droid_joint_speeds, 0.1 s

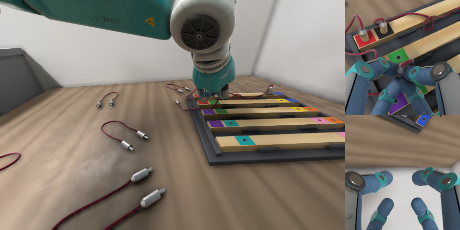R joints 42 95 -25 123 71 -82 59, 460 -457 208, 51 -23 -83, 81 -20 55, 35, tips 0 -24 123, 24 0 123, 0 24 123, -24 0 123. L joints 87 14 -83 96 -145 66 42, 474 -136 83, 61 -41 -68, 11 -81 58, 3, tips 0 10 120, 15 0 121, 0 -6 117, -2 0 116. Torso joints 366. Base. Head -3 32. Camera 167 -5 199, 85 -4 -52, -5 -100 0

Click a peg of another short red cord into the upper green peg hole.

[0.00, 0.01, 0.01, 0.01, 0.00, 0.00, 0.01, 0.73, 0.000, 0.000, 0.000, 0.000, 0.000, 0.000, 0.000, 0.000, 0.000, 0.000, 0.000, 0.000, -0.15, -0.16, -0.07, -0.41, -0.32, -0.32, 0.01, 1.00, 0.000, 0.000, 0.000, 0.000, 0.000, 0.000, 0.000, 0.000, 0.000, 0.000, 0.000, 0.000, 0.000, 0.000, 0.000, 0.00, 0.00, 0.00]
